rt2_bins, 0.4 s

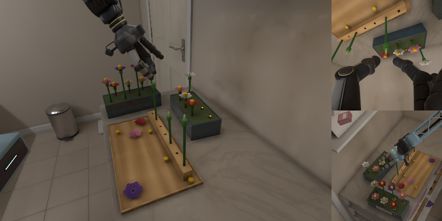R 593 387 266, 48 -13 -87, 31 95 3, 29, tips 0 -27 176, 30 124 157, 0 25 178, -30 119 162. Camera 543 -266 479, 13 85 -51, 98 -18 -5

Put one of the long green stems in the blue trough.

0 127 127 106 128 128 128 206 128 128 128 128 128 128 128 128 128 128 128 128
